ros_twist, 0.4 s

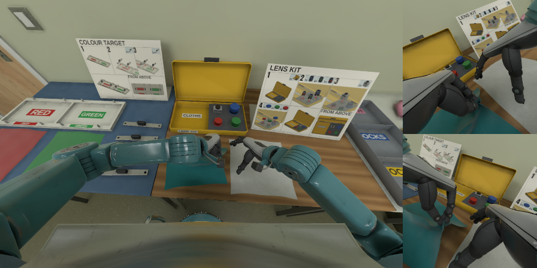R 366 -135 78, -3 42 -91, 100 4 -1, 96, tips 15 -12 123, 21 106 124, 4 106 125. L 373 -64 82, -11 -32 -94, -96 29 2, 0, tips 14 -37 124, 21 -49 125, 5 -49 124. Base. Head 0 55. Camera 139 0 555, 57 0 -82, 0 -100 0

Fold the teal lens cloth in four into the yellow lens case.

right_twist: {linear: {x: -0.002, y: 0.019, z: -0.019}, angular: {x: 0.00, y: 0.00, z: 0.00}}
right_gripper: {position: 0.096}
right_thumb: {thumb_x: 0.000, thumb_y: 0.000, thumb_z: 0.000}
right_index: {index_x: 0.000, index_y: 0.000, index_z: 0.000}
right_middle: {middle_x: 0.000, middle_y: 0.000, middle_z: 0.000}
left_twist: {linear: {x: 0.000, y: 0.000, z: 0.000}, angular: {x: 0.00, y: 0.00, z: 0.00}}
left_gripper: {position: 0.000}
left_thumb: {thumb_x: 0.000, thumb_y: 0.000, thumb_z: 0.000}
left_index: {index_x: 0.000, index_y: 0.000, index_z: 0.000}
left_middle: {middle_x: 0.000, middle_y: 0.000, middle_z: 0.000}
cmd_vel: {linear: {x: 0.000, y: 0.000}, angular: {z: 0.000}}
head: {pan: 0.00, tilt: 0.00}
